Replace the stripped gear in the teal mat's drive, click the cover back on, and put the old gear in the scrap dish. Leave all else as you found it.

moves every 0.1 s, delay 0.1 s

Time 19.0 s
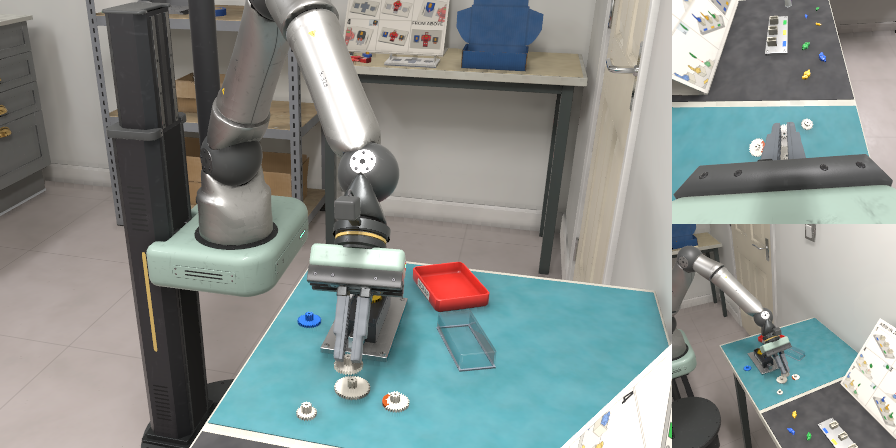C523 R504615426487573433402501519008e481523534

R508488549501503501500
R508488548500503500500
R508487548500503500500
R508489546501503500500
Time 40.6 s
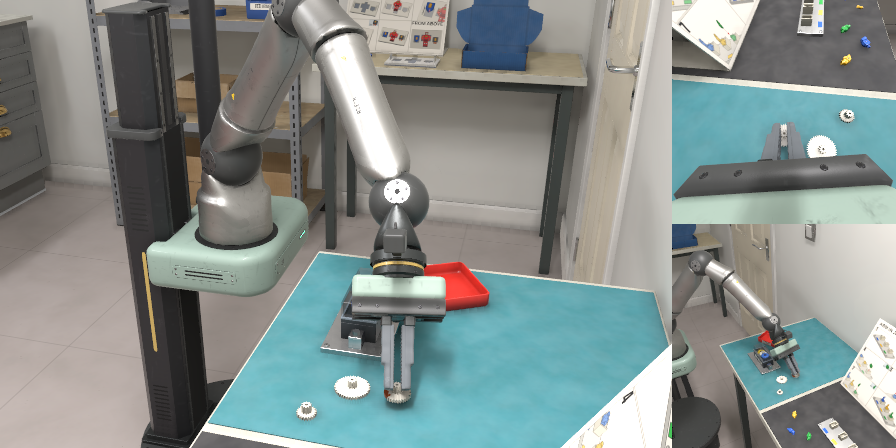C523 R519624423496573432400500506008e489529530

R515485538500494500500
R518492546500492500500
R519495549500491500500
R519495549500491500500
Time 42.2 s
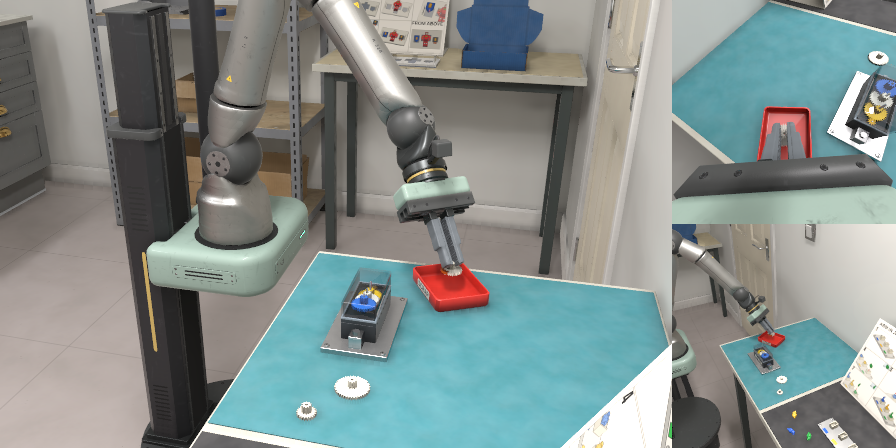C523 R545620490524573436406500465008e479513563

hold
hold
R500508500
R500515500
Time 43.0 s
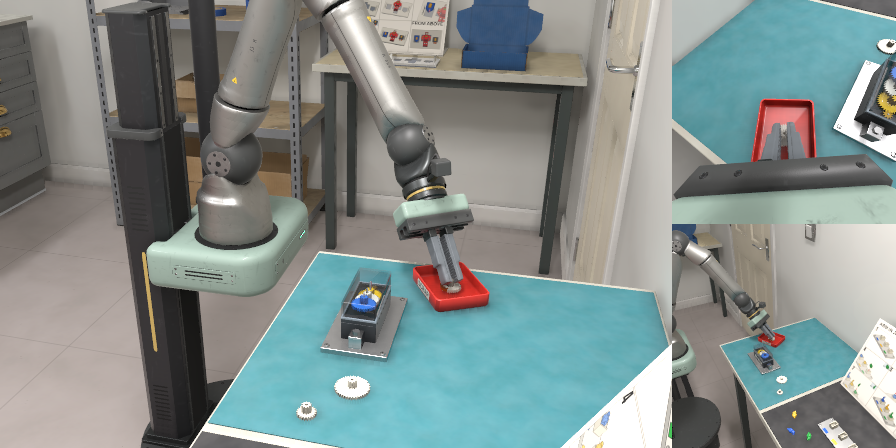C523 R545627490524573436406500465008e484515561

R500501500
hold
R500500500
hold
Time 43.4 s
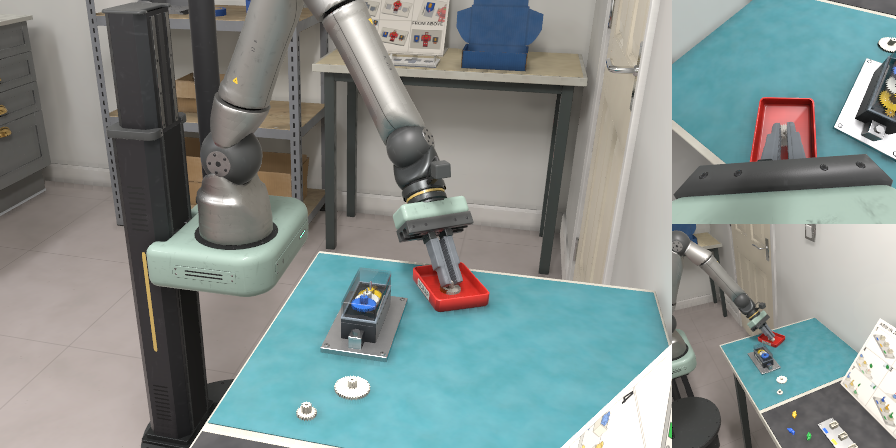C523 R545628490524573436406500465008e484515561

hold
hold
R500500500500500500511
hold
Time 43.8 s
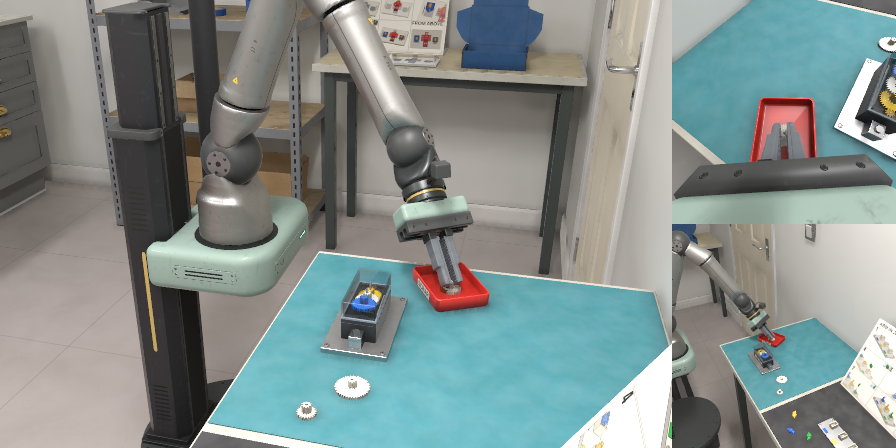C523 R545628490524573436406500465011e484515561

hold
R500492500
R500482500500500500516
R497468502
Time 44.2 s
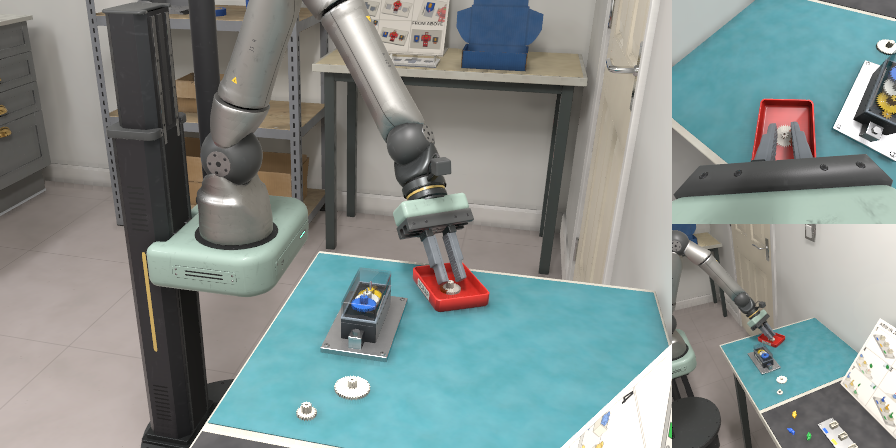C523 R545625490524573436406500465033e483515561

R494457505500500500538
R489453510
R485456513500500500524
R486466512
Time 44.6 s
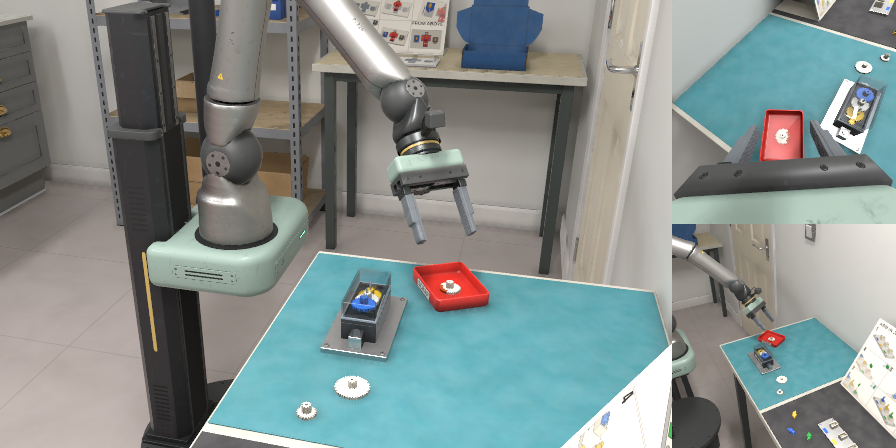C523 R542607493524573436406500465087e468510567

R490477509
R495488505
hold
hold
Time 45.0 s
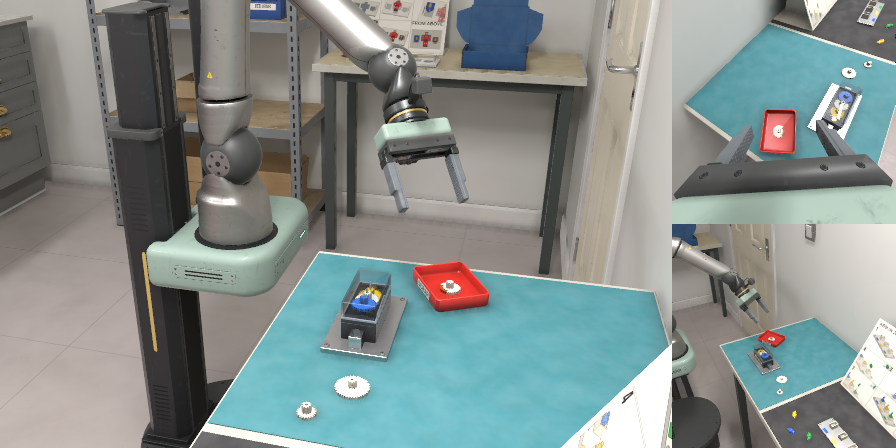C523 R538598496524573436406500465089e456509572

hold
hold
hold
hold
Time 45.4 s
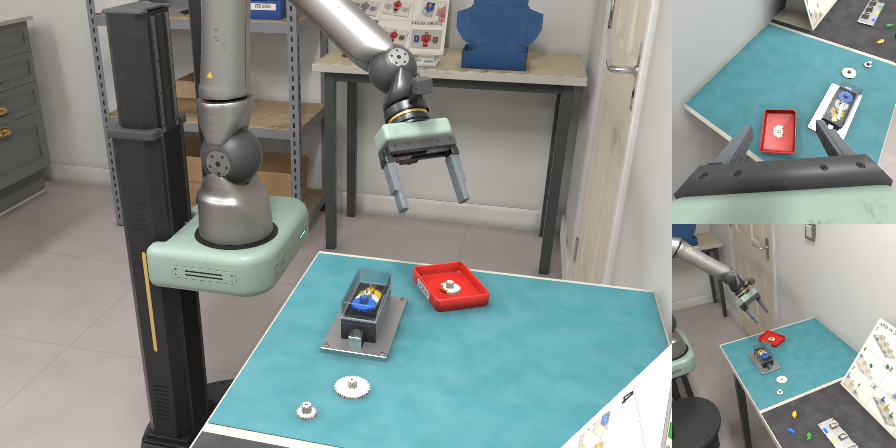C523 R538598496524573436406500465089e456509572

hold
hold
hold
hold
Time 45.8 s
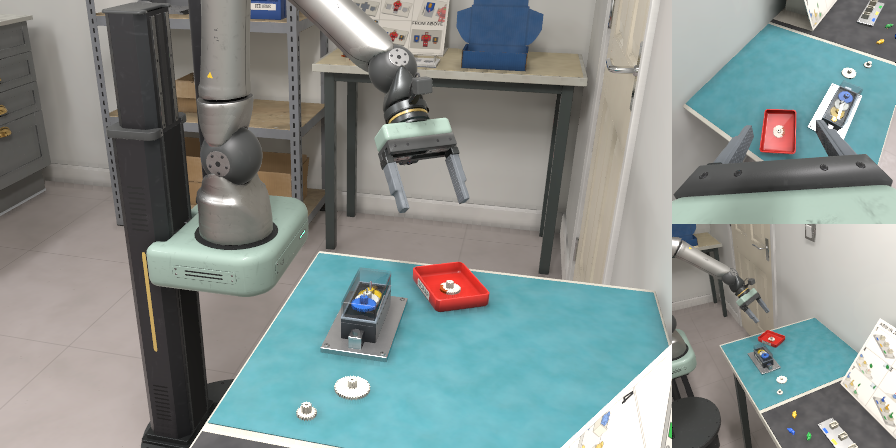C523 R538598496524573436406500465089e456509572

done
